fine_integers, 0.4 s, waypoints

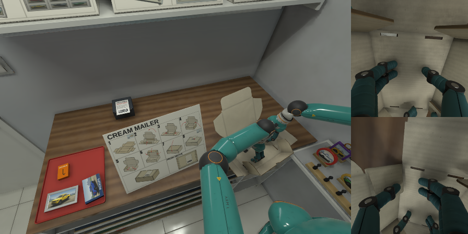R 512 -290 878, 14 22 -97, -89 -39 -22, 37, tips 0 -28 146, 12 26 147, -12 26 147. L 439 -171 860, 1 -11 -99, 97 22 -2, 50, tips 0 34 145, 12 -33 146, -12 -33 146. Base. Camera 176 320 1605, 62 -20 -76, -30 -96 1
51172,-29033,87827,-24205,15579,45,3671,0,-2753,14593,1151,2635,14657,-1152,2621,14678,43893,-17094,86015,19092,23981,-1250,5029,0,3434,14523,1151,-3316,14620,-1152,-3293,14649,0,0,0

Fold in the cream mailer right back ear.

48856,-29468,92633,-23936,15510,667,4562,0,-3261,14586,1151,3035,14657,-1152,3021,14678,43925,-17115,84900,18977,23924,-1101,5452,0,3506,14544,1151,-4016,14920,-1152,-3206,14643,5,10,6
